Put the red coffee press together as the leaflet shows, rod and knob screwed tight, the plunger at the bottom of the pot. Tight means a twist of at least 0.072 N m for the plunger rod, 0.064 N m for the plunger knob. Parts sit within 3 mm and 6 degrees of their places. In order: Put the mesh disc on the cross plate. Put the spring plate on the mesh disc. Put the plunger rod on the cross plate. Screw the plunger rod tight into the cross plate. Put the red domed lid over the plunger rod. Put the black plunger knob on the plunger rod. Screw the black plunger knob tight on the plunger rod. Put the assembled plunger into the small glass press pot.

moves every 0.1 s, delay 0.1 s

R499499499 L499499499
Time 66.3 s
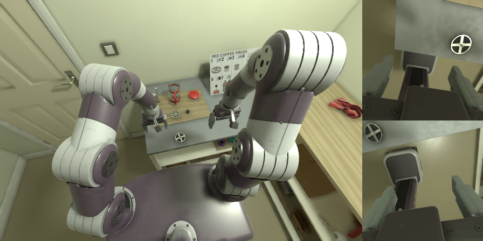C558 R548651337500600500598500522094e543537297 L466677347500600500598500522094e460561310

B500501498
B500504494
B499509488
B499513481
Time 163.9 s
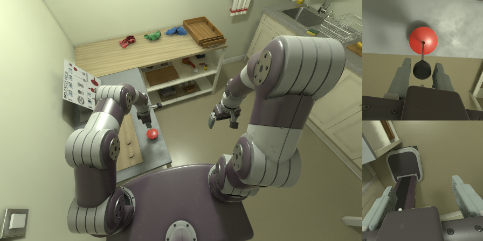C558 R548651337500600499598500522094e543538296 L449700368500600500456500590038e449589323

L500499499501442501500
L500499499500445500462
L500499498500464500500
L500499499500485500500
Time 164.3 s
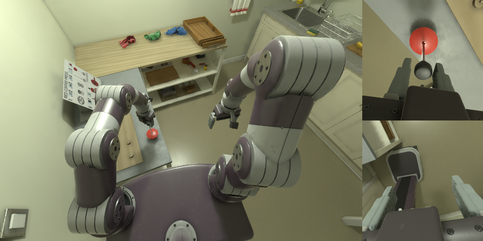C558 R548651337500600499598500522094e543538296 L449700368500600500407500536038e449589323

hold
L499500499
hold
hold
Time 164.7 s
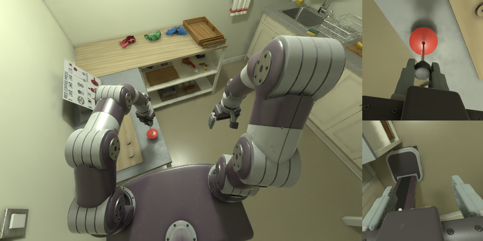C558 R548651337500600499598500522094e543538296 L449700368500600500406500533026e449589323

hold
hold
L500500499500525500500
L500501499500550500500
L500501498501558500500
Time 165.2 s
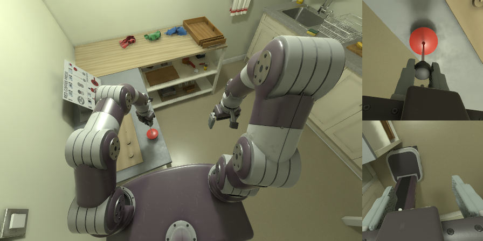C558 R548651337500600499598500522094e543538296 L449700368500600500424500565026e449589323

L500502498501559500500
L499502499500560500500
L499502499500560500500
L499502499501560500500
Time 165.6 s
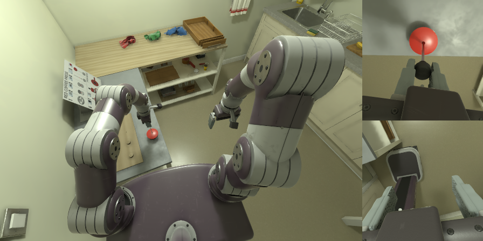C558 R547651337500600500598500522094e542538296 L449701368500600500503500600026e449589323

L500502500501560500500
L500502500500560500500
L500502500500560499500
L500503500501560499500
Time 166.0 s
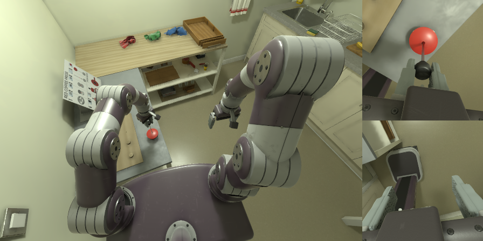C558 R548651338500600500598500522094e543538296 L449701368499600499580501560026e450589324

L500503500501560499500
L500503499500560499500
L500503499500559499500
Re500500501 L500504499500560499500e499505498
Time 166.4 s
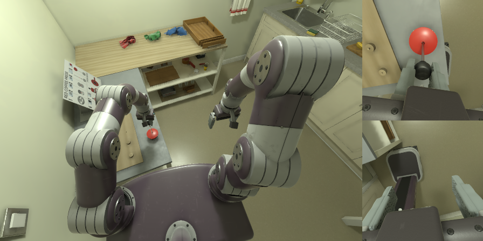C558 R548651338500600500598500522094e543538296 L449701368499600500597501476026e449589323

L501504499500560499500
L501504499500560499500
L500504499499559500500
L500504498499559500500
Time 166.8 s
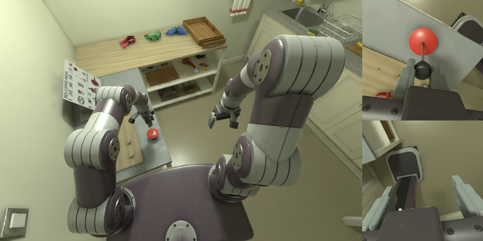C558 R548651338500600500598500522094e543538297 L449700368500600500542501409026e449590323

L500505498500560500500
L500505498500561500500
L500505496499561500500
L500505496499560500500
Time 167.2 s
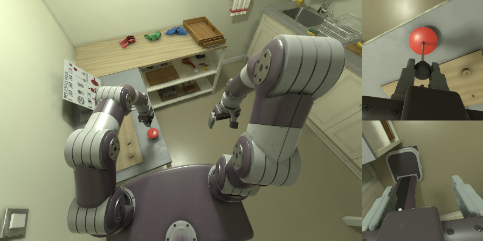C558 R547651338500600500598500522094e542538296 L449701369500600501455501411026e449590323

L499505496499557500500
L499505497499545500500
L499505497499531500500
L499505497499521501500
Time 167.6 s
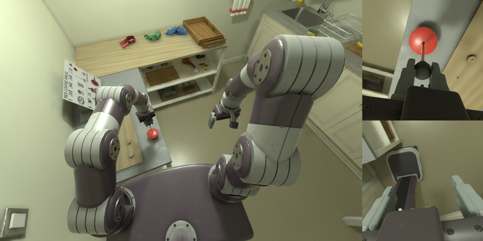C558 R547651338500600500598500522094e542538296 L449701369500600501409500458026e449590323

L499505497499515501500
L499505497500509500500
hold
hold
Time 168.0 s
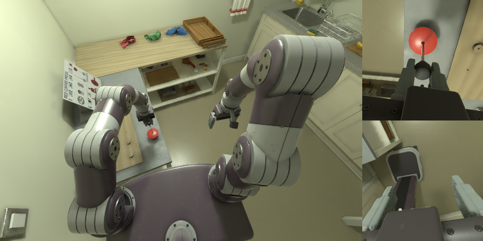C558 R547651338500600500598500522094e542538296 L449701368500600501404500471026e449590323

L499501497
L498495496
L493483493499496500500
L486470490500491500500
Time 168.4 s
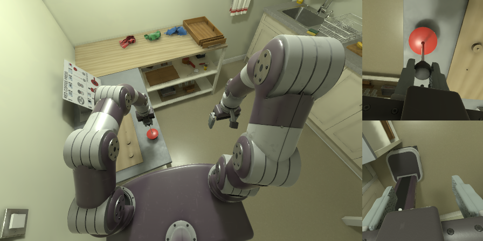C558 R548651337500600499598500522094e543538295 L448698367500600500405500469026e449586321

L476461484500485500500
L467456479499480500500
L461455476499477500500
L458455475499475500500
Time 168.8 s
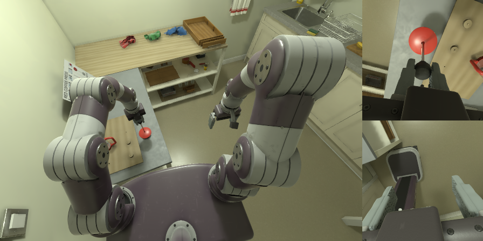C558 R548651337500600499598500522094e543538296 L435680359500600501417501445026e441570312

L455457475499475500500
L452460476499475501500
L450465476498474501500
L447470476498474500500
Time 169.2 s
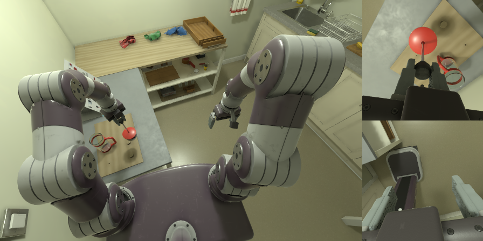C558 R548651337500600499598500522094e543538296 L415664349500600501443501418026e432558301

L443477478499475500500
L441484480499475501500
L439494482499474501500
L439502484500475501500
